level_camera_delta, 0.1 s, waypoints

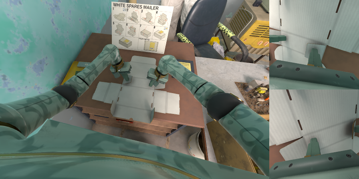R 104 597 394, -27 96 5, -94 -27 20, 0. L -48 577 424, 32 95 -7, -93 33 19, 0. Base. Head 13 59. Camera 613, 0 86 51, 100 0 0

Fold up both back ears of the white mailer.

R500502500500500500500 L517514497500500501500 B500500500 E498498
